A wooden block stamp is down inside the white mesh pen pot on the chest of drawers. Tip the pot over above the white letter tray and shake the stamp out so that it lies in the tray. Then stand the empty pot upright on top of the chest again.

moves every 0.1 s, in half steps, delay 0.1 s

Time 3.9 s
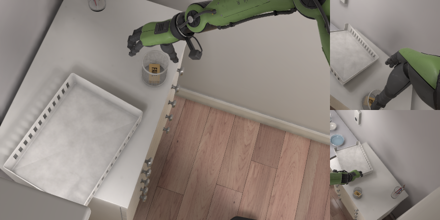C568 R505756391500600500402500518096t515488623i521606624m504606625r487607622e577656372

hold
R504500500502498501500
R510502502505496503500
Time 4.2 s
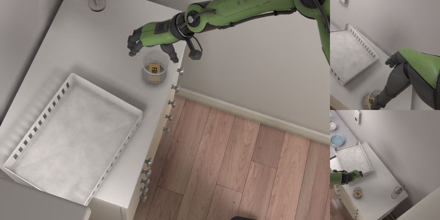C568 R505756391500600500401500517096t515488623i521606624m504606625r487607622e578656372

R520506505511492505500
R531508506514486509500
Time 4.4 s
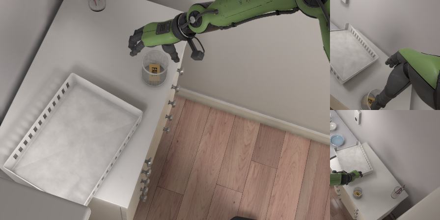C568 R506756392499600502401498516096t515488623i521606624m504606625r487607622e579656373

R543512507519482511500
R549514508523480513500
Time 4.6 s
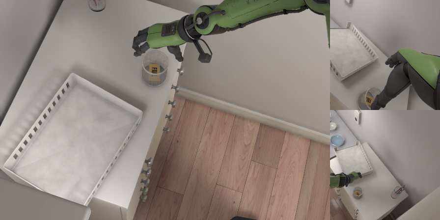C568 R509757393495600508401494510096t515488623i521606624m504606625r487607622e583657375

R550518506525478512500
R547520504527478513500
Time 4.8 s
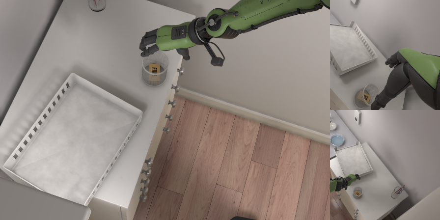C568 R514759394489598515401489502096t515488623i521606624m504606625r487607622e592661379

R541524502527480513500
R538526500528482511500
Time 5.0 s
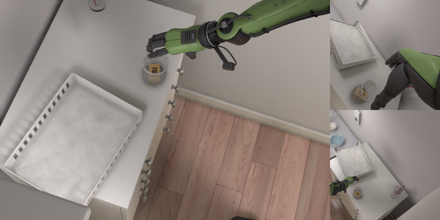C568 R519761395483596524401485493096t515488623i521606624m504606625r487607622e601667382

R532528498528484511500
R526530497528484511500
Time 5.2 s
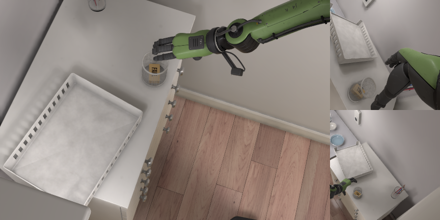C568 R522763395478592532403482486096t515488623i521606624m504606625r487607622e611674383

R522532495529484509500
R516534494530486507500
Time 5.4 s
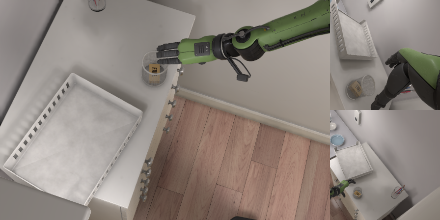C568 R525766395472588539404479479096t515488623i521606624m504606625r487607622e619684383

R510536494530486507500
R505540494530486507500
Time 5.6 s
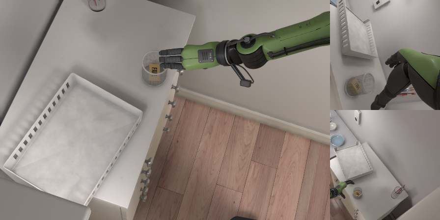C568 R526770395468583546406479472096t515488623i521606624m504606625r487607622e626694381

R501542494531488506500
R495546491531490506500
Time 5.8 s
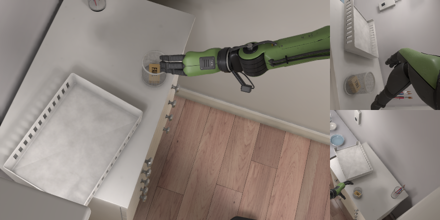C568 R526774394463576553408480466096t515488623i521606624m504606625r487607622e630705378

R490548489531490504500
R485550489532490502500
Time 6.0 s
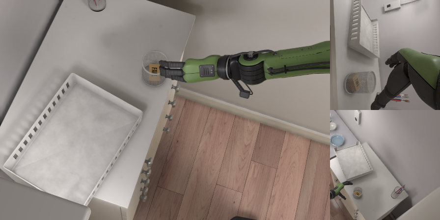C568 R525779393459568561410483459096t515488623i521606624m504606625r487607622e634722370

R479552492532490502500
R474556494533490500500
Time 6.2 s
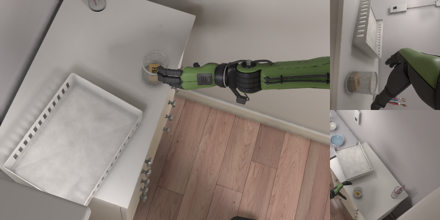C568 R524783393457562566411486456096t515488623i521606624m504606625r487607622e634727367

R470556497533492500500
R470550499529494499500
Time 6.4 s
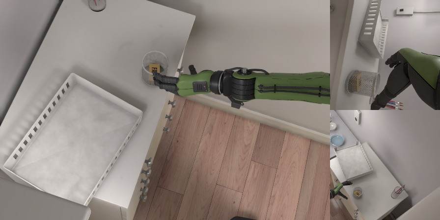C568 R520790393455552572413492451096t515488623i521606624m504606625r487607622e630741356

R475540501522496500500
R480530504516496499500
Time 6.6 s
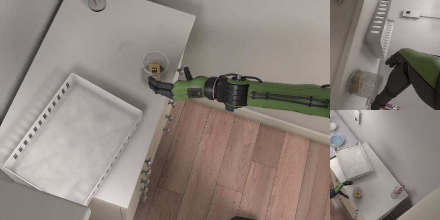C568 R518793393454547575414496449096t515488623i521606624m504606625r487607622e628744353

R489518504509498500500
hold
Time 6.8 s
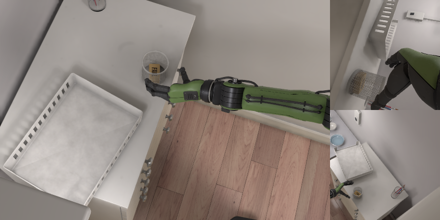C568 R516796393453543577414499448096t515488623i521606624m504606625r487607622e625748350

R500500500
hold
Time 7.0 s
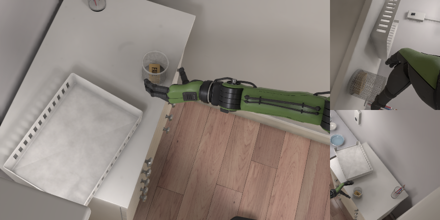C568 R516796393453543577414499448096t515488623i521606624m504606625r487607622e624749349

hold
R498502504
R494506508502502501500
R490514517504502502500
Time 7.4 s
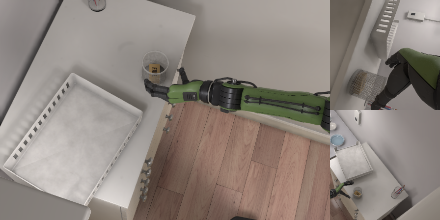C568 R516796394453543577414499448096t515488623i521606624m504606625r487607622e624749349

R484522528505504503500
R478528538507506503500
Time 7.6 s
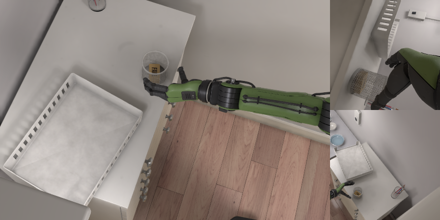C568 R515798395453542578414499449096t515488623i521606624m504606625r487607622e622750349

R473530543507506503500t500501500i500499500m500499500r500499500
R475528539507506503500t500505501i500495501m500495500r500495500
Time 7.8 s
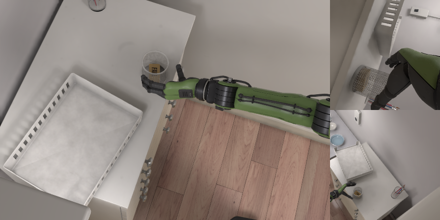C568 R512801400455539580413499451096t515488623i521606624m504606625r487607622e614752347

R480522533506506501500t500504501i500495501
R486516524504504500500t500504501m501500500r500496500
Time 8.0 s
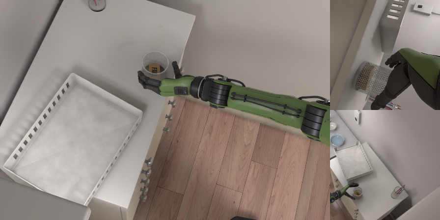C568 R510803403456537582412499452096t515490623i521603625m504605625r488605622e611752346

R490512517504502502500m500498500
R493508510502502501500t500501500
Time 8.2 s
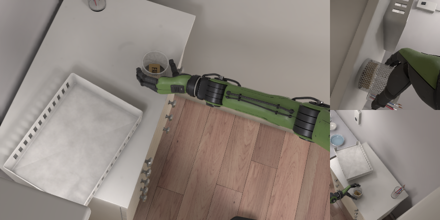C568 R509805407457535583411500454094t515493624i521600625m504603625r488601622e605752345

hold
hold
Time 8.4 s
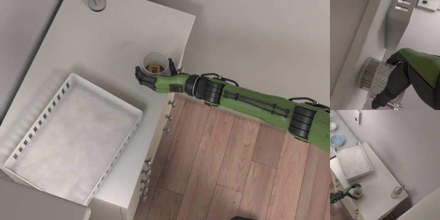C568 R508806407457534584411500455092t515494624i521600625m504601625r488601622e604752345

Rt500501500i500499500m500499500
Rt500506500i500495500m500495500r500495500
Ri500495500
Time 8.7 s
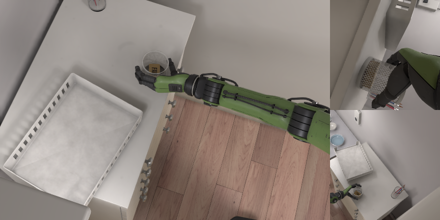C568 R508806407458534584411500455090t515494624i521599625m504600625r488601622e604752345

Rt500505500i500495500m500495500r500495500
Rt500505500i500495500m500495500r500495500
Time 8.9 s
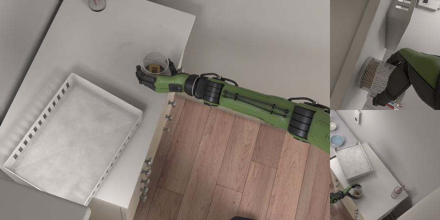C568 R508806407458534584411500455081t515499624i521595625m504596625r488596622e604752345

Rt500506500i500495500m500495500r500495500
Rt500506500i500495500m500495500r500495500
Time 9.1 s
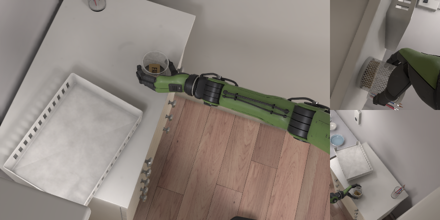C568 R508806407458534584411500455077t515501624i521592625m504593625r488594622e604752345

Rt499500500i500501500m500495500r500495500
Ri500501500m500499500r500495500
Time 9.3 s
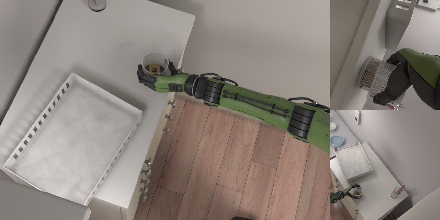C568 R508806408458534584411500455074t515502624i521592625m504590625r488590622e604752345

Rt500512501i500494501m500498500
Rt501524500i500487501m500496500r500498500
Rt502531498i500484500m500493500r500497500
